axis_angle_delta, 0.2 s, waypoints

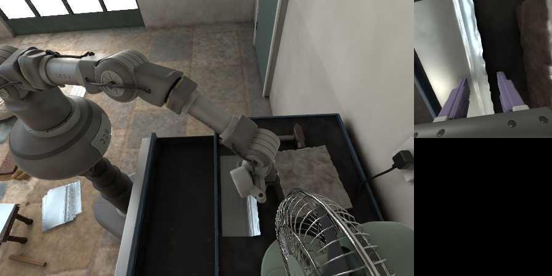R 674 -216 985, 0 0 -100, 100 0 0, 47. Camera 594 -489 1647, -7 57 -82, 100 1 -8

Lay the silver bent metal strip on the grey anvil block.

position: 0.0 -0.1 -0.7
